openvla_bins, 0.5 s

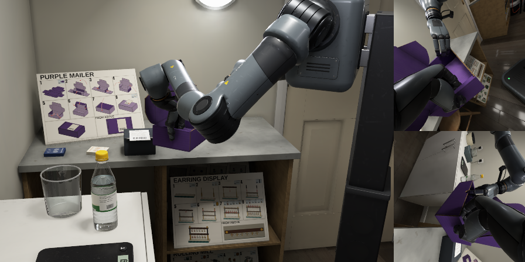R 35 -54 1492, -57 65 50, -42 29 -86, 4, tips 17 38 122, 25 58 124, 6 60 122, -14 58 121. L -72 14 1327, -5 96 28, -49 22 -85, 4, tips 17 -33 123, 24 -54 124, 6 -53 124, -13 -51 121. Base. Camera 1457, 2 -95 -33

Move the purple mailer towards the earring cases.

129 128 128 128 128 128 0 128 128 128 128 128 128 128 128 128 128 128 128 128 127 129 128 128 128 0 128 128 128 128 128 128 128 128 128 128 128 128 185 128 129
